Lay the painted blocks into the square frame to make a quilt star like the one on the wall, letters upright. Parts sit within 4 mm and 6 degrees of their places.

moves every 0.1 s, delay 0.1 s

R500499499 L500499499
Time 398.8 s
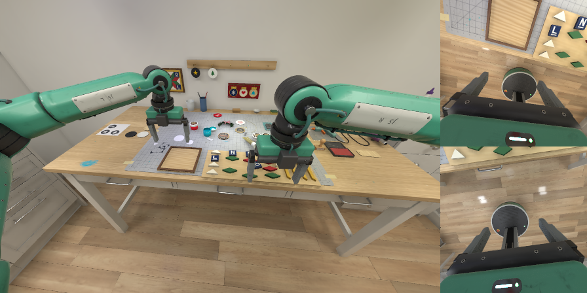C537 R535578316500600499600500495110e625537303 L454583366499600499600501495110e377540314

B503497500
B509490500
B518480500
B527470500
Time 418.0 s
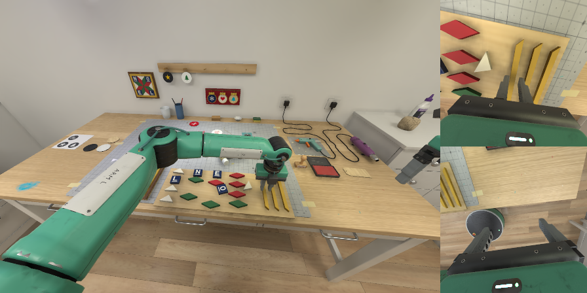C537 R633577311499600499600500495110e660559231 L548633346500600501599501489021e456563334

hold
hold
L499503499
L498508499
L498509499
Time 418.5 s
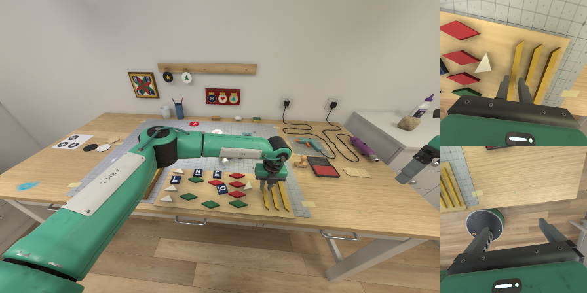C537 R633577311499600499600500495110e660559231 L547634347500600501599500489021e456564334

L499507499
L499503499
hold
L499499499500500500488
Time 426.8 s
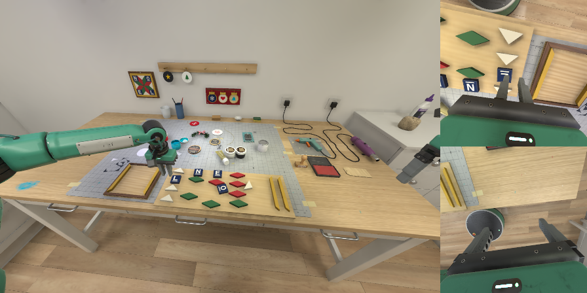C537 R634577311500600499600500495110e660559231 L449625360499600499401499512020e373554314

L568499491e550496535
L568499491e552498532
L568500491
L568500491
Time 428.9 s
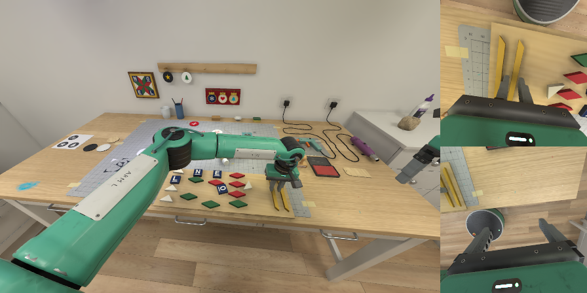C537 R633577311499600499600500495110e660559231 L557633345499600500401499512020e466563331

L497499500
hold
hold
hold
L499503499
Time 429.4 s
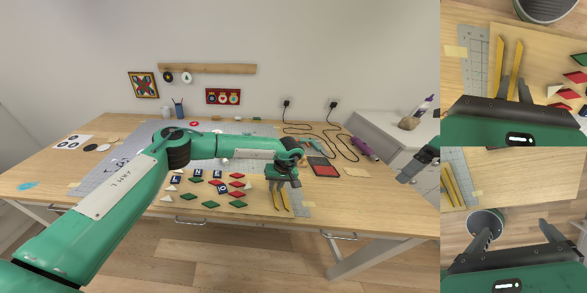C537 R633577311499600499600500495110e660559231 L557633346499600500401499512020e465563331

L499507499
L499509499
L499507499
L499504499
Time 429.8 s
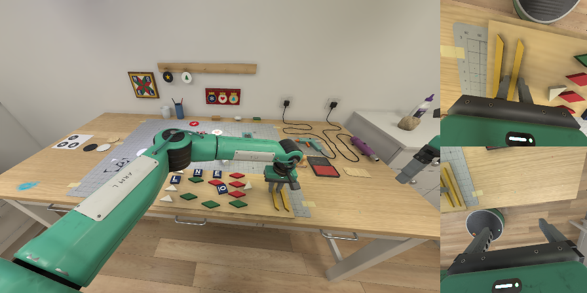C537 R633577311499600499600500495110e660559231 L557636346499600500401499512020e466565331

hold
hold
L499498499500500500488
hold
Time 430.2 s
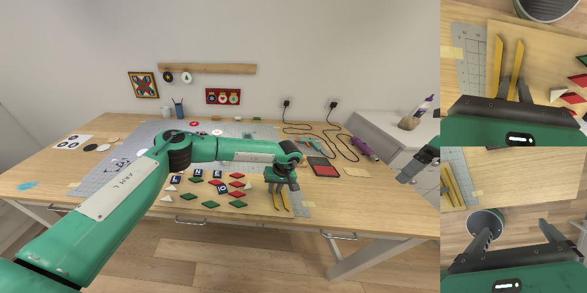C537 R633577311499600499600500495110e660559231 L557637346499600500401499512013e466565331

hold
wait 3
L499493499
L498486499
L496479499500499500500
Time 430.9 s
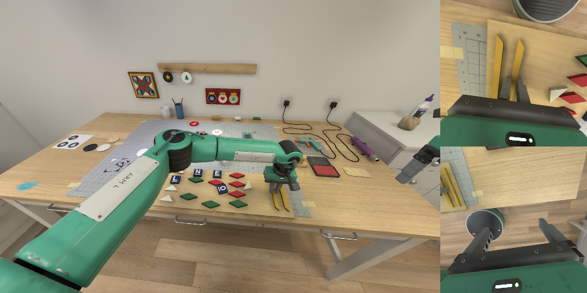C537 R633577311499600499600500495110e660559231 L557635346499600500401499512012e465563331

L491476500500498500500
L480478504500494500500
L467483508500490500500
L453490511500487499500
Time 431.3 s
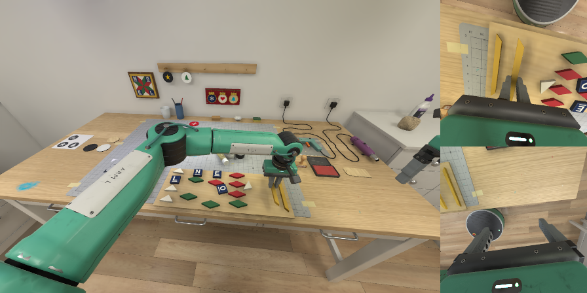C537 R633577311499600499600501495110e659559231 L551626347499600500400499505012e457558334

L442496513500484499500
L437499515499482500500e446495505
Re500498500 L436499515499482501500e446494501
L436500515500482500500
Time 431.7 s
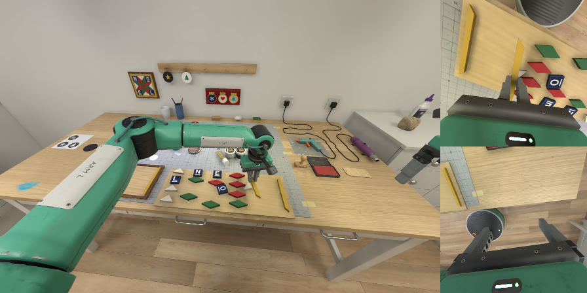C537 R633579311499600499600500495110e660559230 L527626354500600500402500481012e433557336

L436500515500482500500
L436498516500482500500
L435499515500481501500
L436499515500481501500
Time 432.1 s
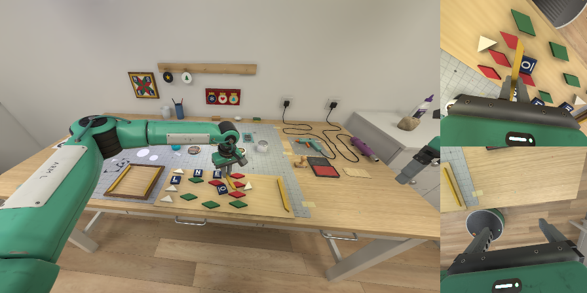C537 R634578311499600499600501495110e660559230 L499625361500600500411500455012e408555332

L437499515500482500500
L436499515499482500500e456497481
L436499515499482500500
L436499515500482500500
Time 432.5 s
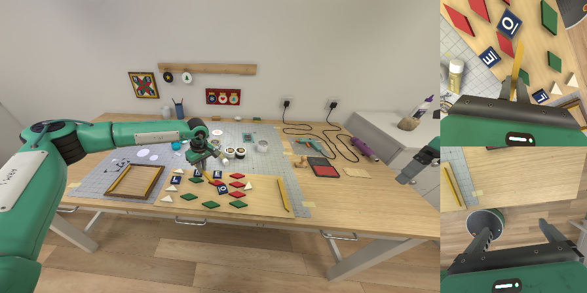C537 R634577311499600499600500495110e660559230 L472625368500600499427499432012e388554324

L435499515500482500500
L436499515500481501500
L436500516500481501500
L437501516500482500500
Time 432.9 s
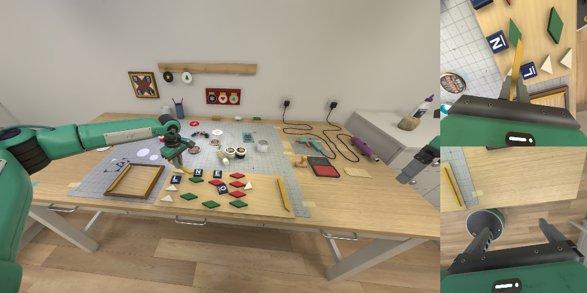C537 R634577311499600499600500495110e660559230 L445625376500600499448499414012e373555314

L436503515500482500500e478502481
L437506515500482500500e482500483
L440509514501483500500
L449511512501486501500
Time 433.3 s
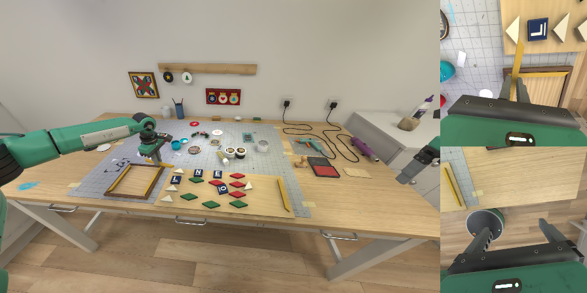C537 R634577311500600499600500495110e661559230 L418627383500600499473499404012e365556307

L461510509500489501500
L476507506500493501500
L488504502500496500500
L496502500
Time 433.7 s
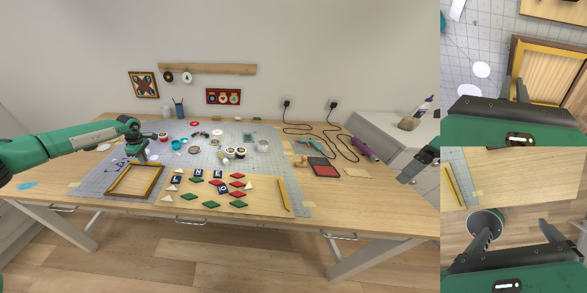C537 R634577311500600499600500495110e661559230 L403631387500600499487499401012e363558305

hold
hold
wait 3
L501499499
hold
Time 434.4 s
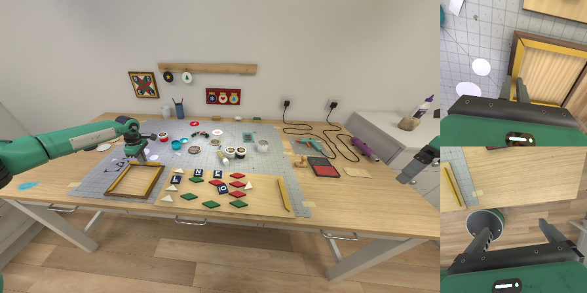C537 R634577311500600499600500495110e661559230 L403632387500600499488499401012e363558305

hold
hold
L500500499
L500502499
L499505499
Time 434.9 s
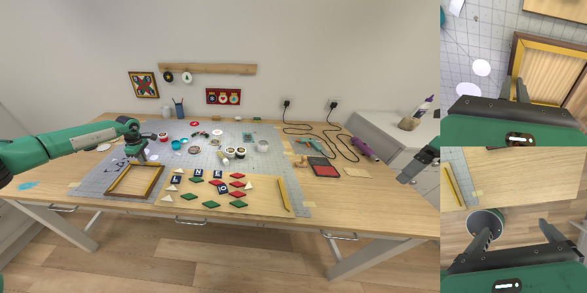C537 R634577311500600499600500495110e661559230 L403632387500600499488499401012e363559305

L499506499
L500504498
L500502496
L499502496
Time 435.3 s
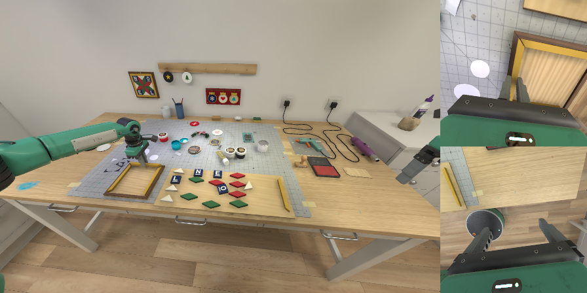C537 R634577311500600499600500495110e661559230 L403634387500600499488499401012e363560305

L499503497
L500504498
L500504499
L500503500
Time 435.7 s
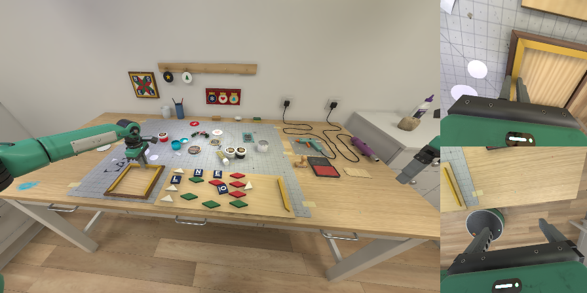C537 R634577311500600499600500495110e661559230 L403636386500600499488499401012e363560305

L500501501
hold
hold
hold
